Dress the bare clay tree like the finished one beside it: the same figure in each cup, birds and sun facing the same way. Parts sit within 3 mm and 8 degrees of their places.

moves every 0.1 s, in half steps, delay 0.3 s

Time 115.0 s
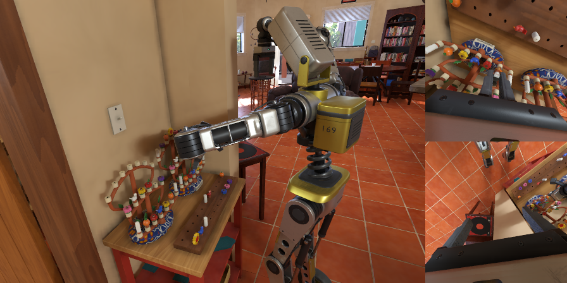C522 R561535536500600500428500430110e629498553 L471631490468593520486516402014e481566409

L446478456500430500500
L443478454500430500500
L437476449500430500500
L431476446500430502500
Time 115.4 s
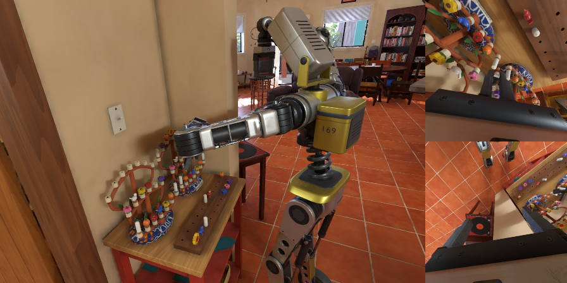C522 R561535536500600500428500430110e629498553 L459626481463593500538515409014e481565409

L424478439500434502500
L422478437500440500500e498486504
L428486444500452500500
L440496455500466502500
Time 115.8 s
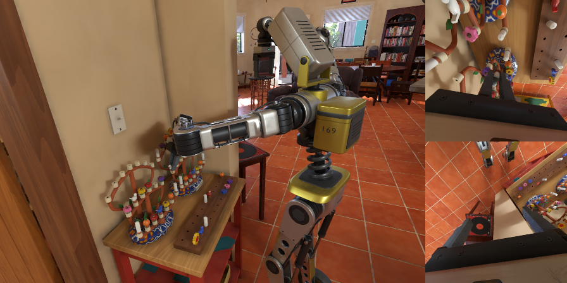C522 R561535536500600500428500430110e629498553 L445621469467593482578516439014e481564409

L463514472500480502500
L483522488500490500500
L496516498
L500506500
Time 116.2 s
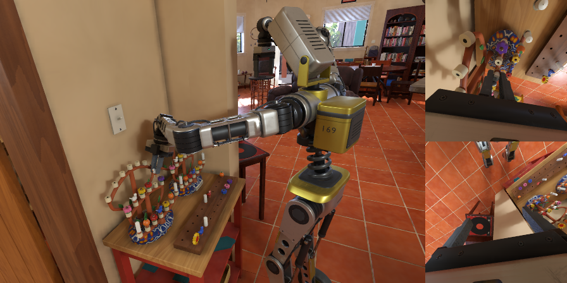C522 R561535536500600500428500430110e629498553 L432620459474593474592516463014e480563410

hold
hold
L500512500
L500524500
L502526500
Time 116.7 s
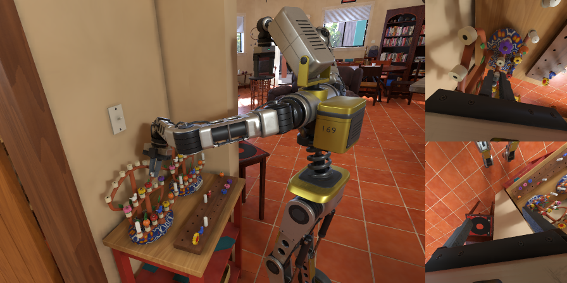C522 R561535536500600500428500430110e629498553 L432623459474593474592515465014e480564411

L502520500
L500510500
hold
hold
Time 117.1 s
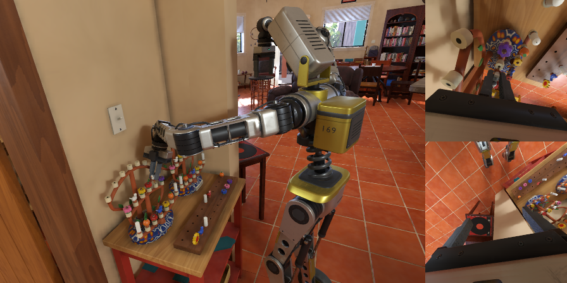C522 R561535536500600500428500430110e629498553 L432627459474593474592515465015e480565411

L500508500
L500516500
L500514500
L500506500500500500510
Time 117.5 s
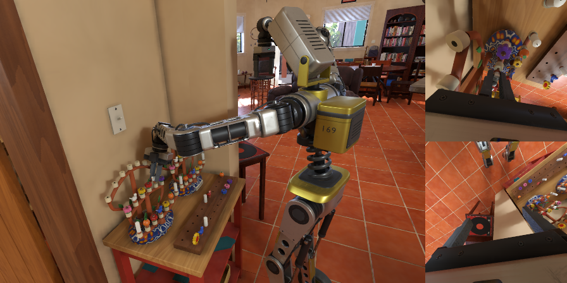C522 R561535536500600500428500430110e629498553 L432629459474593474592515465014e480566411

L500502500500500500506
hold
hold
L500496500
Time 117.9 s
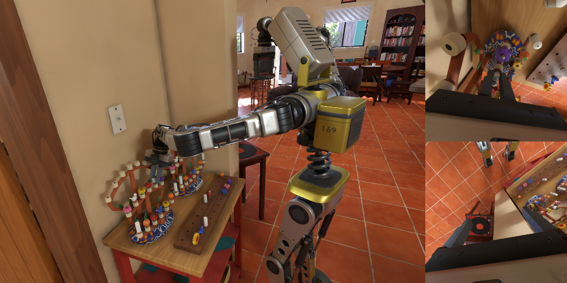C522 R561535536500600500428500430110e629498553 L432630459474593474592515465020e480566411

L502476498
L510456497
L536462504498506500500
L563484511496514498500
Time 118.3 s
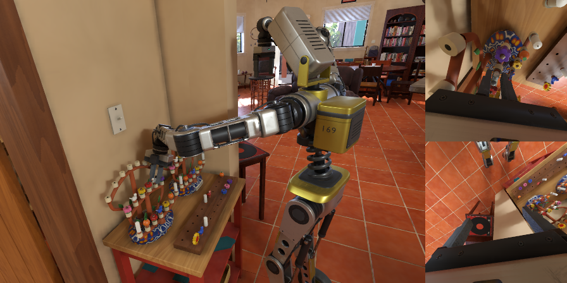C522 R561535536500600500428500430110e629498553 L432628459474593474592515465020e480566411

L579512515494524495500
L580532519494530495500
L574540518492532495500e503506494
L565538515492534495500e500504502
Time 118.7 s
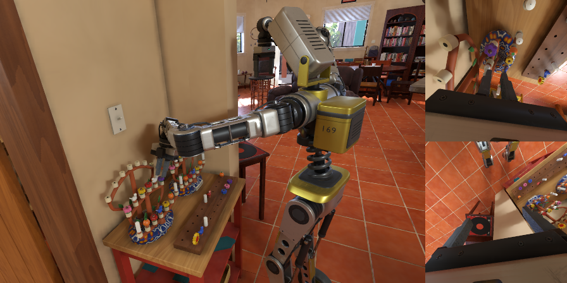C522 R561535536500600500428500430110e629498553 L446625461472593475587513452020e482565407

L559536514492534497500
L555534514492534497500
L557534514492534497500
L559538516492534497500
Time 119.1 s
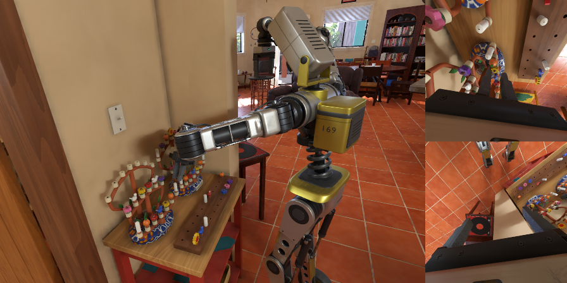C522 R561536536500600500428500430110e629498553 L458633464469592476575508434020e482566407

L565544517492534497500
L569548517494532499500
L565550517496526500500
L555550514496518500500
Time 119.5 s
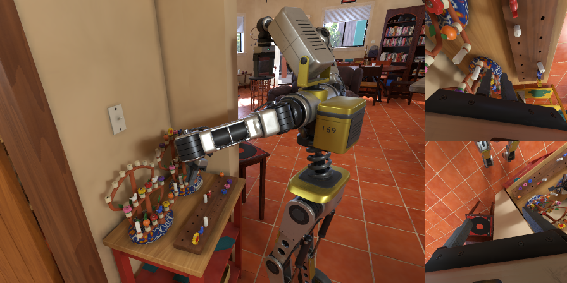C522 R561535536500600500428500430110e629498553 L471641467465591480555503417020e481570410

L533546508496510500500e499520526
L514538503498506500500
L504522500
L502508500
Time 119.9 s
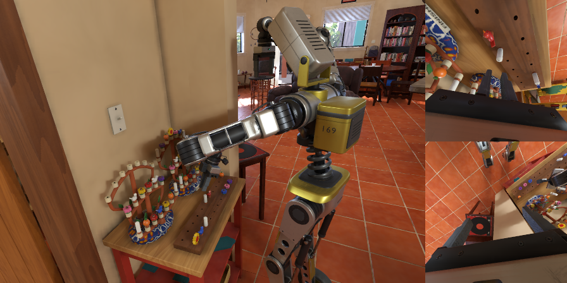C522 R561535536500600500428500430110e629498553 L482651470462591482542500409020e481576416

hold
hold
L498514500
L498528500
L500536500
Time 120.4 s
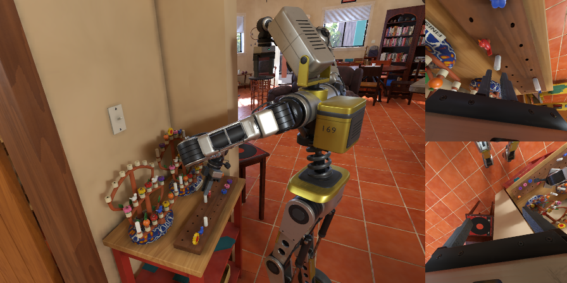C522 R561535536500600500428500430110e629498553 L483654471462591482541500409020e481577417

L500536500
L502530500
L500520500
L500510500
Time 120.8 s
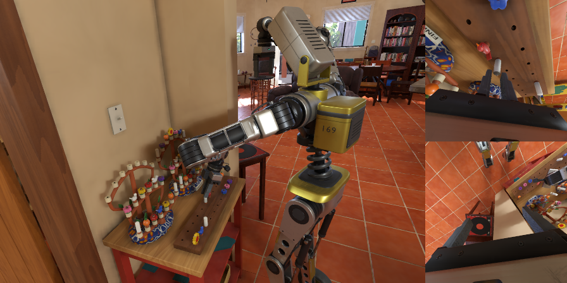C522 R561535536500600500428500430110e629498553 L483660471462591482541500409020e482581419

hold
hold
L500500500500500500491
hold
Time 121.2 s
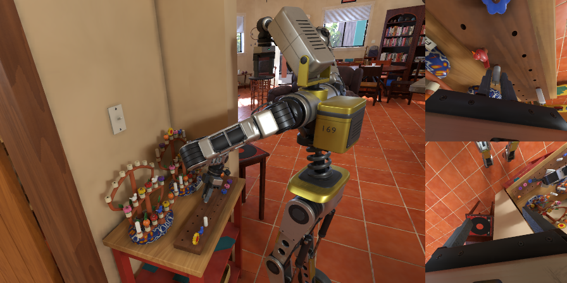C522 R561535536500600500428500430110e629498553 L483664471462591482541500409020e482582419

hold
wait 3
L500496500
L500474500
L496448498
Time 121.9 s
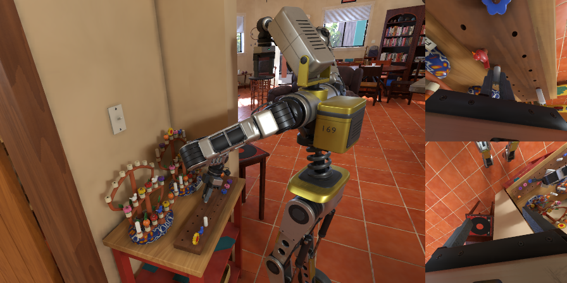C522 R561535536500600500428500430110e629498553 L483664471462591482541500409014e482582419

L481428486e493458469
L465418474e495446451
L448422460
L437428451
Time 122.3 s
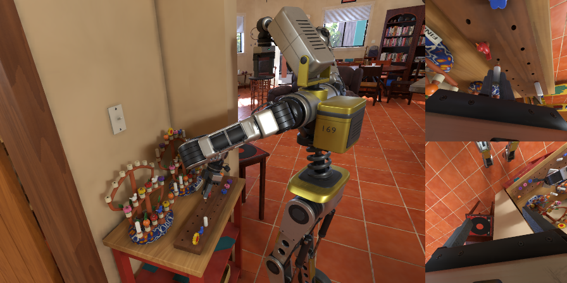C522 R561535536500600500428500430110e629498553 L481654469462591482541500409014e482577416

L429434448
L425438448
L421440447
L421442449
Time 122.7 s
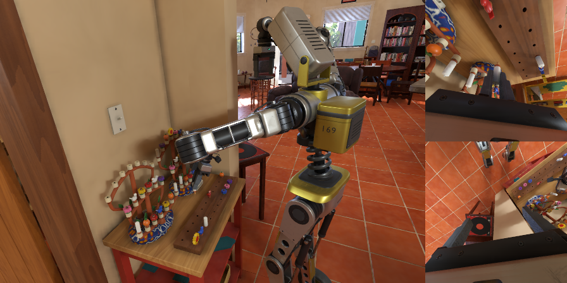C522 R561535536500600500428500430110e629498553 L466637458462591482541500409014e484566401

L419444449
L419446447
L419448447
L417450447
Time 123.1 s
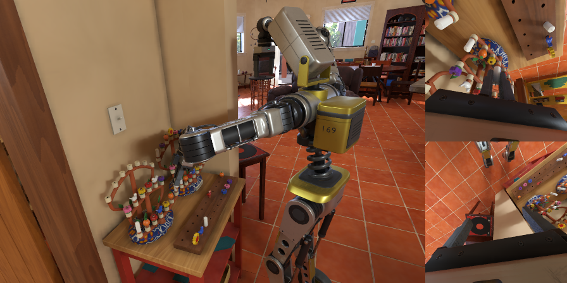C522 R561535536500600500428500430110e629498553 L451626449462591482541500409014e489561390

L415452449500502502500
L415454449
L413456448
L411460448
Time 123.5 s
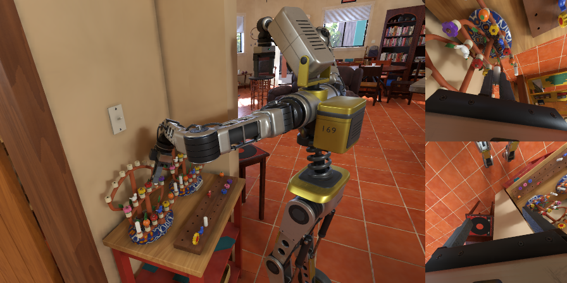C522 R561535536500600500428500430110e629498553 L433615437462591483541500409014e492558386

L413464448
L415468451
Re502500500 L422478457e478494534
L435490467
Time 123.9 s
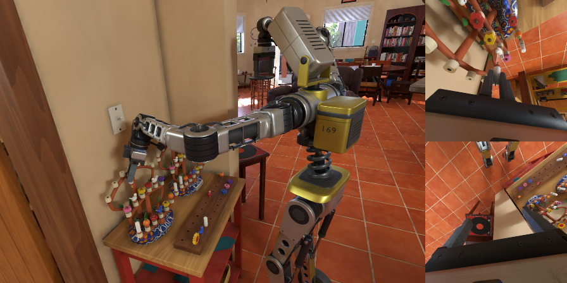C522 R561535536500600500428500430110e629498553 L415606426462591483541500409014e490558388

L458506479
L481520490
L494516497
hold
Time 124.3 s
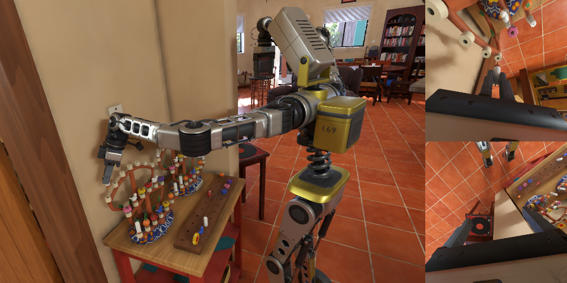C522 R561535536500600500428500430110e629498553 L401604418461591483541500409014e486557395

hold
hold
L500514502
L500524502
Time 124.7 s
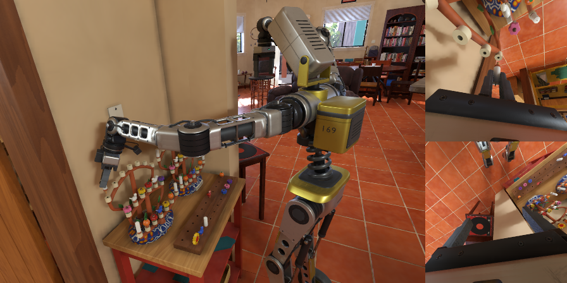C522 R561535536500600500428500430110e629498553 L400605418461590483541500409014e486558395

L500526500
L502520500
hold
hold
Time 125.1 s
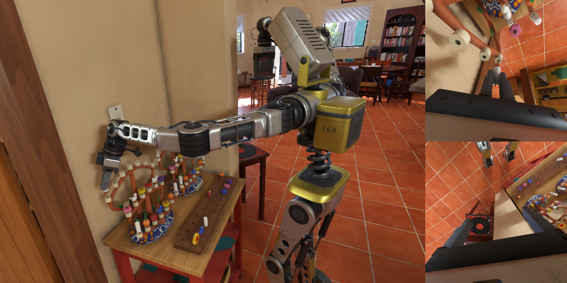C522 R561535536500600500428500430110e629498553 L400609418461591482541500409014e486559395

hold
L500508500
L500516500
L500514500
L500506500500500500510
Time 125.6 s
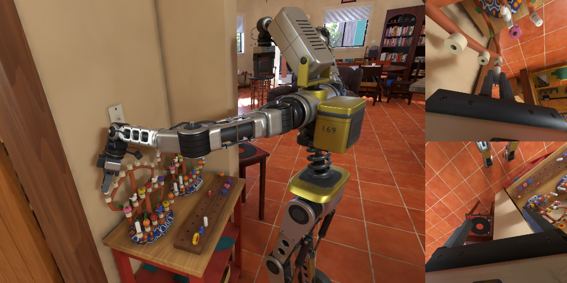C522 R561535536500600500428500430110e629498553 L401611418461590482541500409014e486559395

L500502500500500500506
L500496500
L500472500
L506450505
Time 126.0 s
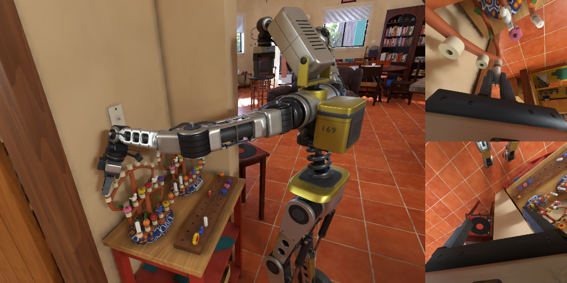C522 R561535536500600500428500430110e629498553 L401613418461590482541500409024e486559395

L530456523
L558480544500502498500
L576504561
L585520566502502498511
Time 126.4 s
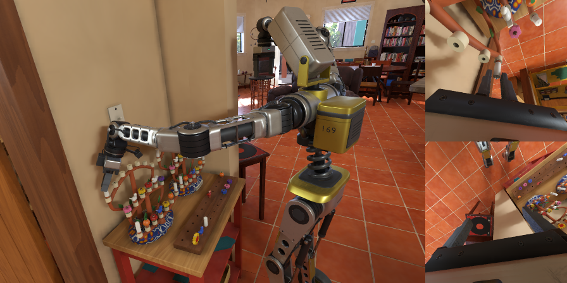C522 R561535536500600500428500430110e629498553 L402606419461590483541500409020e487558394

L587530568502504496500
L587534568500504496500
L587536570500504496500
L587534570503506494500
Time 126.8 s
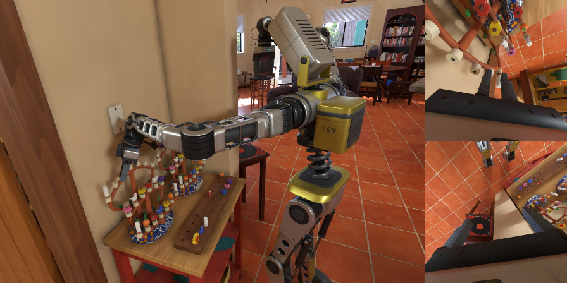C522 R561535536500600500428500430110e629498553 L418608432461591484539500408031e490558389

L587534568503506494500
L587534568503506494500e486502521
L587536568503508494500e483502528
L587534570503508494500
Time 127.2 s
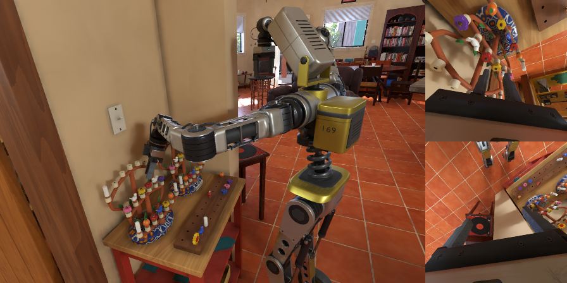C522 R561535536500600500428500430110e629498553 L439616448464592486535500406031e489560390

L587536568501508494500
L585536568501508494500
L585536568503508494500
L585536568503508494500
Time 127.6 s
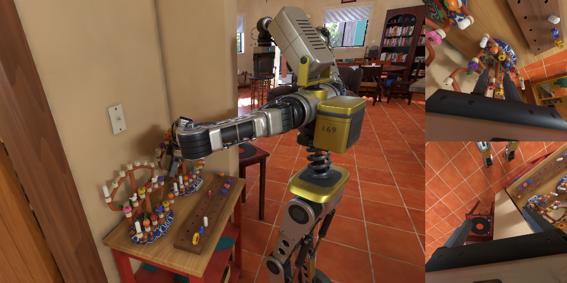C522 R561535536500600500428500430110e629498553 L456622461466593489530500405031e485562398

L585536566501506494500e480524574
L585536568501506494500e483524583
L585536568503506494500e489528583
L585538566502506496500e496534588
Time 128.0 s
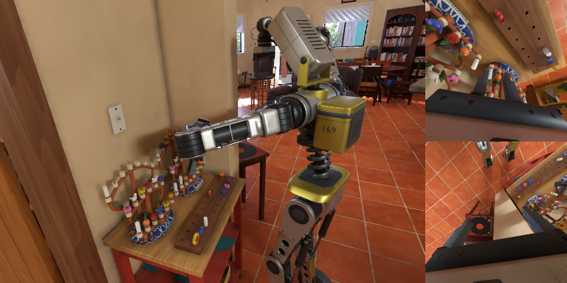C522 R561535536500600500428500430110e629498553 L476631477470595492524500403031e480567412

L585538566500506496500e504540593
L585538568500506496500e512540596
L583540565502504496500e520540593
L582540563e527540589
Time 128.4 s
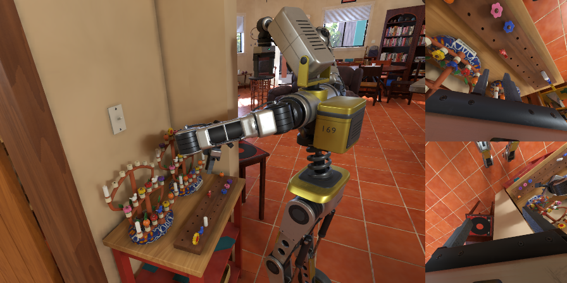C522 R561535536500600500428500430110e629498553 L493638490472596494521500402031e479574431

L572540558500502498500e532538580
L561538551500504498500e533532568
L537538532
L516534516
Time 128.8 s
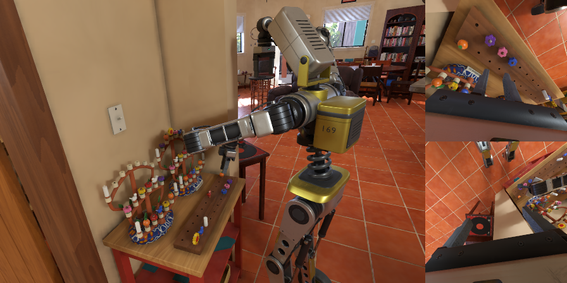C522 R561535536500600500428500430110e629498553 L512648506474596495518500402031e485583451

L503520506
L500508502
hold
hold
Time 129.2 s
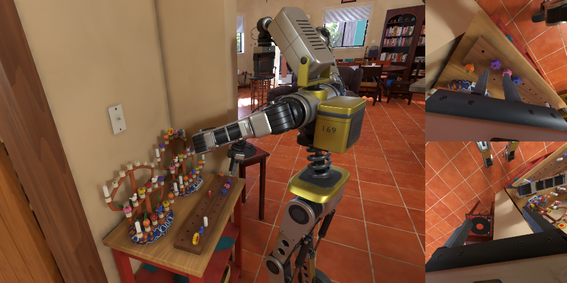C522 R561535536500600500428500430110e629498553 L517654510474596495517500401031e489587457

L492530497
L484558496
L484558496
L488542499
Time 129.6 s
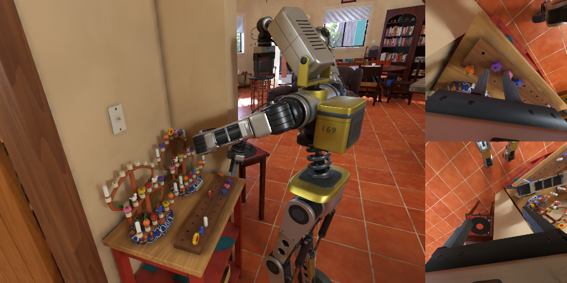C522 R561535536500600500428500430110e629498553 L517655511474597496517500401031e489588456

L492528499
L496518500
L498508500
L500504500
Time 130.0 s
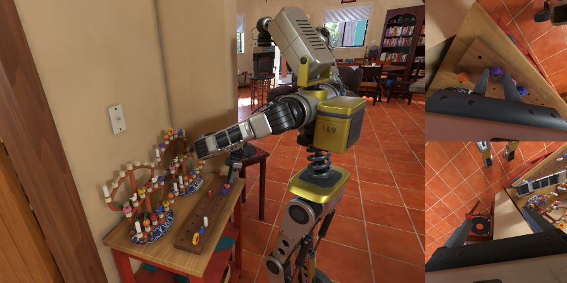C522 R561535536500600500428500430110e629498553 L514666510474597495517500401031e490592454

hold
hold
L500500500500500498491
hold
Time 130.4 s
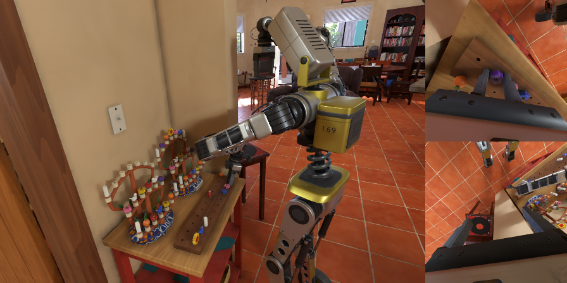C522 R561535536500600500428500430110e629498553 L514668510474597496517500401031e491593454

hold
hold
L500496500
L500474500e492484503
